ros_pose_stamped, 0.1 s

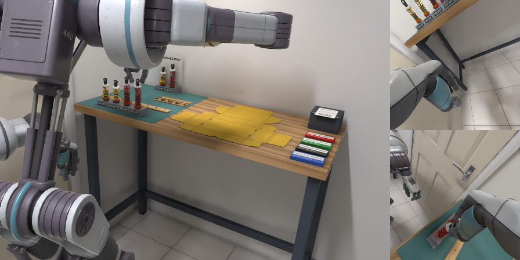R 572 4 1004, 0 -1 -100, -8 100 -1, 10, tips 22 37 154, 23 80 155, 9 54 93. L 273 169 688, 0 0 -100, -100 0 0, 20, tips 22 -38 153, 30 -78 154, 6 -78 154. Base. Camera -753 -479 1333, 92 16 -36, 19 -98 6
right_pose: {position: {x: 0.5725, y: 0.0039, z: 1.0039}, orientation: {x: -0.039, y: 0.999, z: -0.004, w: 0.002}}
right_gripper: {position: 0.0100}
right_thumb: {thumb_x: 0.0217, thumb_y: 0.0367, thumb_z: 0.1536}
right_index: {index_x: 0.0230, index_y: 0.0804, index_z: 0.1553}
right_middle: {middle_x: 0.0086, middle_y: 0.0538, middle_z: 0.0925}
left_pose: {position: {x: 0.2732, y: 0.1693, z: 0.6881}, orientation: {x: -0.708, y: 0.706, z: 0.000, w: 0.001}}
left_gripper: {position: 0.0197}
left_thumb: {thumb_x: 0.0215, thumb_y: -0.0380, thumb_z: 0.1533}
left_index: {index_x: 0.0297, index_y: -0.0777, index_z: 0.1544}
left_middle: {middle_x: 0.0060, middle_y: -0.0784, middle_z: 0.1543}
base: {forward: 0.0000, left: 0.0000, turn_left: 0.000}

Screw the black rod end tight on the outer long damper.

right_pose: {position: {x: 0.5723, y: 0.0048, z: 1.0039}, orientation: {x: -0.230, y: 0.973, z: -0.003, w: 0.000}}
right_gripper: {position: 0.0097}
right_thumb: {thumb_x: 0.0218, thumb_y: 0.0361, thumb_z: 0.1531}
right_index: {index_x: 0.0229, index_y: 0.0802, index_z: 0.1553}
right_middle: {middle_x: 0.0086, middle_y: 0.0537, middle_z: 0.0923}
left_pose: {position: {x: 0.2735, y: 0.1690, z: 0.6884}, orientation: {x: -0.708, y: 0.706, z: 0.000, w: 0.001}}
left_gripper: {position: 0.0202}
left_thumb: {thumb_x: 0.0217, thumb_y: -0.0377, thumb_z: 0.1534}
left_index: {index_x: 0.0297, index_y: -0.0784, index_z: 0.1545}
left_middle: {middle_x: 0.0060, middle_y: -0.0788, middle_z: 0.1544}
base: {forward: 0.0000, left: 0.0001, turn_left: 0.000}
